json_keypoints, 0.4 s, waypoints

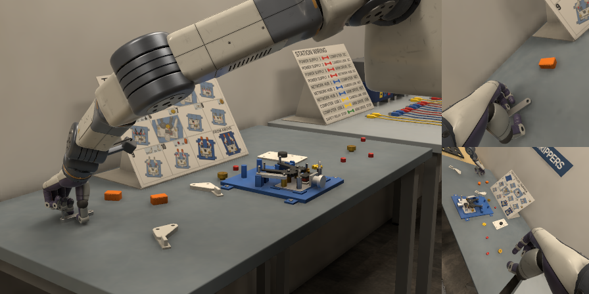R 341 -500 1131, 0 0 -100, 82 58 0, 8, tips 15 30 125, 15 64 126, 6 44 74, -10 40 66, -21 39 59. L 623 407 797, 5 -1 -100, -99 9 -5, 13, tips 18 -27 107, 17 -67 108, 6 -43 74, -10 -40 65, -22 -39 59. Base. Camera -401 1024 1233, 67 -70 -24, -72 -69 -2
{"right": {"points": [340.7, -500.1, 1251.4, 329.0, -507.9, 1131.4, 352.2, -491.6, 1131.4], "thumb": [15.3, 30.4, 124.7], "index": [15.1, 63.7, 125.6], "middle": [6.4, 43.8, 73.8], "ring": [-10.2, 39.9, 66.3], "little": [-21.2, 39.2, 59.2]}, "left": {"points": [616.5, 407.7, 917.0, 606.7, 408.3, 796.3, 639.4, 405.3, 798.1], "thumb": [17.6, -27.1, 106.5], "index": [17.3, -66.6, 107.8], "middle": [6.4, -43.2, 74.0], "ring": [-9.8, -40.1, 65.2], "little": [-21.6, -39.2, 59.4]}, "base": [0.0, 0.0, 0.000]}

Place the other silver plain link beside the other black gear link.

{"right": {"points": [341.0, -499.9, 1251.2, 329.1, -507.8, 1131.2, 352.6, -491.3, 1131.3], "thumb": [15.3, 30.5, 124.7], "index": [14.9, 63.6, 125.6], "middle": [6.3, 43.8, 73.9], "ring": [-10.2, 39.8, 66.3], "little": [-20.8, 39.3, 59.3]}, "left": {"points": [616.4, 407.2, 914.6, 608.9, 407.5, 794.1, 636.4, 405.0, 795.5], "thumb": [17.6, -32.0, 106.5], "index": [18.2, -61.6, 107.8], "middle": [6.4, -43.3, 73.8], "ring": [-9.8, -40.1, 66.8], "little": [-21.2, -39.5, 59.3]}, "base": [0.0, -0.1, 0.000]}
